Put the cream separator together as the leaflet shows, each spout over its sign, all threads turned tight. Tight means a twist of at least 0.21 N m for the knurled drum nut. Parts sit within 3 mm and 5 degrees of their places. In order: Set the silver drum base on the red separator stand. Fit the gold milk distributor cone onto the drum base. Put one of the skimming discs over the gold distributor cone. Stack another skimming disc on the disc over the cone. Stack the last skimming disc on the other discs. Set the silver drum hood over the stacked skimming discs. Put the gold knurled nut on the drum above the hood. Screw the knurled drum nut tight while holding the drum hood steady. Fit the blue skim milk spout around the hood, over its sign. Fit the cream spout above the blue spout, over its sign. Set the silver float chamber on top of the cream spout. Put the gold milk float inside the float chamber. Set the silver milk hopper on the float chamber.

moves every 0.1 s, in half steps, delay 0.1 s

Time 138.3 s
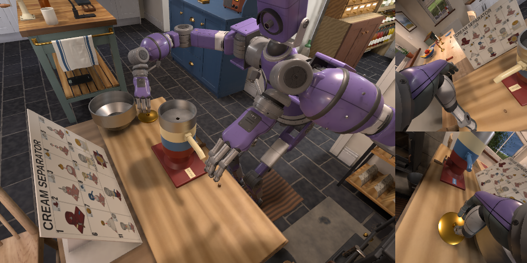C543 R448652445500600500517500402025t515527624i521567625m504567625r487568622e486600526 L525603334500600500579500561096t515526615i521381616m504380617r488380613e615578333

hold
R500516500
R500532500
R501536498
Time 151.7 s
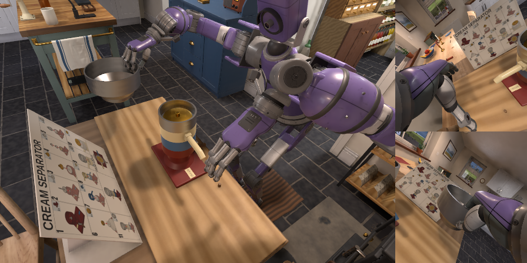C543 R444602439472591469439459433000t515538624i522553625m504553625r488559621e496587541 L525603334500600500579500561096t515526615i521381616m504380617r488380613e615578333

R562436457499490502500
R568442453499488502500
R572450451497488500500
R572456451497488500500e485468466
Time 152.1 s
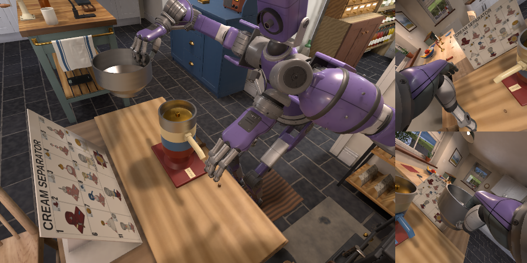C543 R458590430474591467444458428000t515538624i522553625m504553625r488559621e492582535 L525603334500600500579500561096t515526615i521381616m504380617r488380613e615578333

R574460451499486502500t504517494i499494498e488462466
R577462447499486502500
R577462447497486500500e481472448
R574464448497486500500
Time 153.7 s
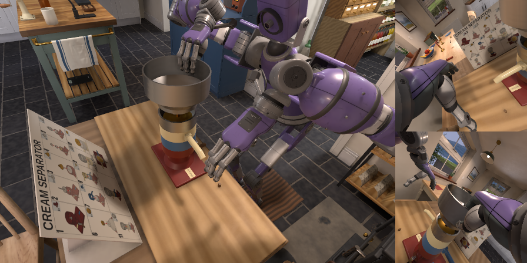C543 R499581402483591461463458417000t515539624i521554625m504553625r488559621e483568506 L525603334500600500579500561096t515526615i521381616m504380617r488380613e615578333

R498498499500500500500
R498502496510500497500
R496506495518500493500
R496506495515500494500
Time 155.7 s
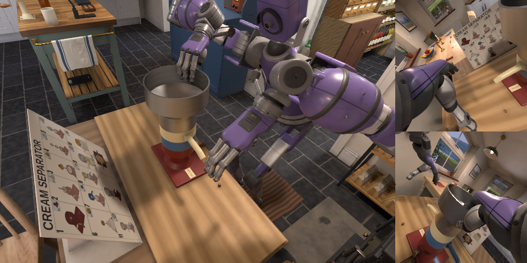C543 R498589402484592465462461416000t516539624i521554625m504553625r488559621e482570506 L525603334500600500579500561096t515526615i521381616m504380617r488380613e615578333

Rt501509497i500497499m500498499
Rt500499500i500499500m500499500r500500501
R502496501i500501500m500501500r500501500
R502492501t500499500i500502500m500502500r500502500
R500472500500500500500t500499500i500503500m500503500r500503499
R500448500t500498500i500503500m500503500r500504500
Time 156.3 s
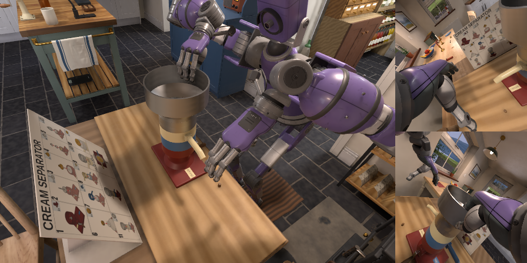C543 R499587402484592464463461416004t515536625i521555625m504555625r488560621e482570506 L525603334500600500579500561096t515526615i521381616m504380617r488380613e615578333

R500422500t500492500i500508500m500509500r500509500
R499410502t500498500i500502500m500503500r500503501
R491422508501504498500t500494500i500506500m500507500r500506500
R478444519502508497500t500491500i500509500m500509500r500509500e505488496
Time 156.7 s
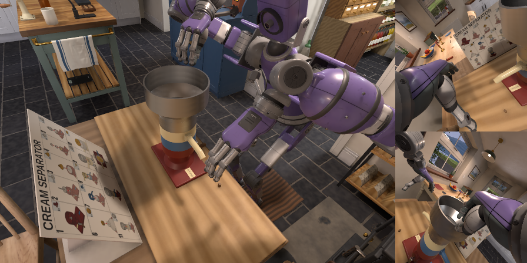C543 R498571402484592465462461416014t515531625i521561625m504561625r488567621e484564504 L525603334500600500579500561096t515526615i521381616m504380617r488380613e615578333

R458476533505516496500t500486500i500515500m500515500r500512500
R440500547508524493500t500483500i500518500m500516500r500514501
R426512559509530492500t500482500i500518500m500518500r500517501
R422518564510532493500t500486500i500514500m500514500r500515500
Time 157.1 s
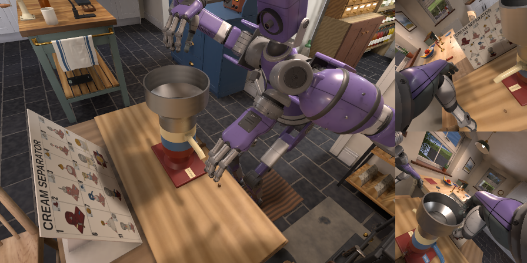C543 R489567410484594471450466420046t515516625i521578625m504577625r488581622e484564506 L525603334500600500579500561096t515526615i521381616m504380617r488380613e615578333

R421520566510532493500r500508499
R421520566512532491500r500501499e508510536
R422518564512530491500r500497500
R424516561510530493500
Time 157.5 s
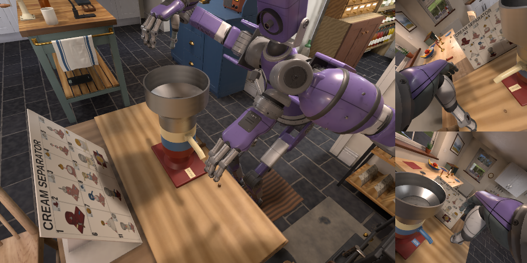C543 R472571424484597482431476432068t515505625i521588625m504588625r488591621e485567515 L525603334500600500579500561096t515526615i521381616m504380617r488380613e615578333

R436514552509526494500
R453512540508520496500
R476506519
R491502506
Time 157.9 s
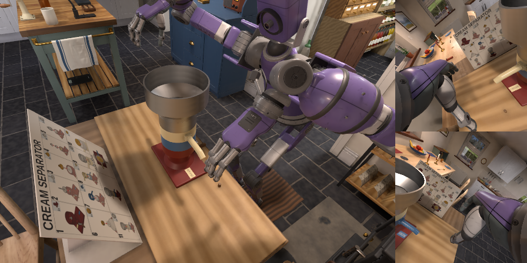C543 R460574434486598490420483443069t515505625i521588625m504588625r488589622e486569518 L525603334500600500579500561096t515526615i521381616m504380617r488380613e615578333

hold
hold
hold
hold
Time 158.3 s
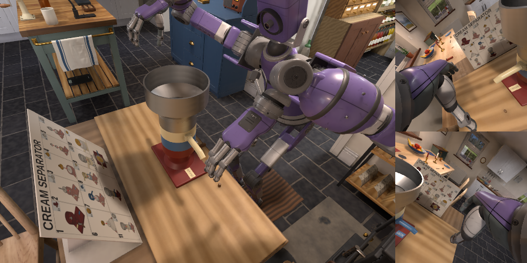C543 R460574435486598490420483443069t515505625i521588625m504588625r488589622e486569519 L525603334500600500579500561096t515526615i521381616m504380617r488380613e615578333

hold
hold
hold
hold
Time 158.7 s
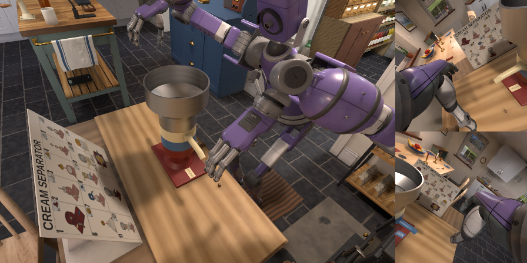C543 R460574434486598490420482443069t515505625i521588625m504588625r488589622e486569519 L525603334500600500579500561096t515526615i521381616m504380617r488380613e615578333

done
